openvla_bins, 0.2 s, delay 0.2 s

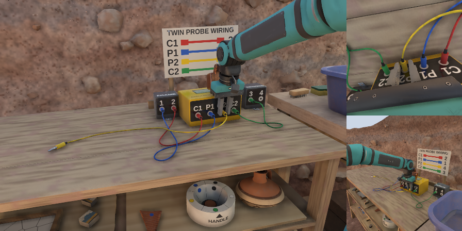R 194 -16 880, 0 86 52, -96 14 -24, 23. Camera 355, -5 -94 -35

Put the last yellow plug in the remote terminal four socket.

125 115 119 127 121 125 52
